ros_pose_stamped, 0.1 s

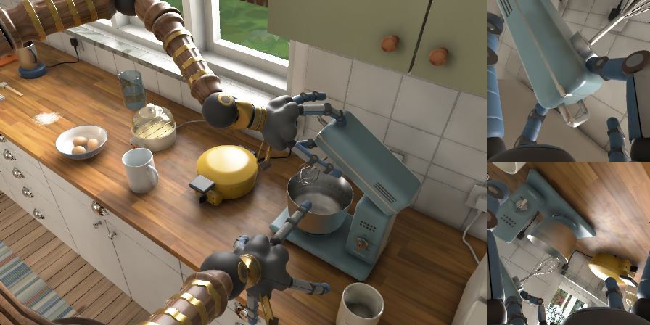R 793 -109 1079, 51 51 -69, -71 71 0, 195, tips 0 -110 179, 146 0 158, 0 110 179, -146 0 157. L 947 125 1267, 95 3 -33, -32 32 -89, 76, tips 0 46 179, 116 0 177, 3 -50 179, -116 0 177. Camera 631 -634 1850, 10 75 -65, 99 -14 0
right_pose: {position: {x: 0.7926, y: -0.1091, z: 1.0794}, orientation: {x: -0.353, y: 0.849, z: 0.151, w: 0.363}}
right_gripper: {position: 0.1954}
right_thumb: {thumb_x: 0.0000, thumb_y: -0.1095, thumb_z: 0.1790}
right_index: {index_x: 0.1458, index_y: 0.0005, index_z: 0.1578}
right_middle: {middle_x: -0.0002, middle_y: 0.1100, middle_z: 0.1790}
right_ring: {ring_x: -0.1461, ring_y: 0.0000, ring_z: 0.1575}
left_pose: {position: {x: 0.9470, y: 0.1251, z: 1.2672}, orientation: {x: -0.480, y: 0.658, z: -0.329, w: 0.478}}
left_gripper: {position: 0.0764}
left_thumb: {thumb_x: 0.0000, thumb_y: 0.0461, thumb_z: 0.1790}
left_index: {index_x: 0.1158, index_y: 0.0000, index_z: 0.1774}
left_middle: {middle_x: 0.0035, middle_y: -0.0499, middle_z: 0.1793}
left_ring: {ring_x: -0.1157, ring_y: 0.0000, ring_z: 0.1765}

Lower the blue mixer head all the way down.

right_pose: {position: {x: 0.7837, y: -0.1321, z: 1.0866}, orientation: {x: -0.353, y: 0.850, z: 0.152, w: 0.360}}
right_thumb: {thumb_x: 0.0000, thumb_y: -0.1096, thumb_z: 0.1790}
right_index: {index_x: 0.1460, index_y: 0.0005, index_z: 0.1579}
right_middle: {middle_x: -0.0001, middle_y: 0.1092, middle_z: 0.1789}
right_ring: {ring_x: -0.1461, ring_y: 0.0000, ring_z: 0.1576}
left_pose: {position: {x: 0.9296, y: 0.1409, z: 1.2292}, orientation: {x: -0.488, y: 0.610, z: -0.393, w: 0.485}}
left_gripper: {position: 0.0616}
left_thumb: {thumb_x: 0.0000, thumb_y: 0.0252, thumb_z: 0.1708}
left_index: {index_x: 0.1157, index_y: 0.0000, index_z: 0.1775}
left_middle: {middle_x: -0.0003, middle_y: -0.0153, middle_z: 0.1646}
left_ring: {ring_x: -0.1153, ring_y: 0.0000, ring_z: 0.1767}
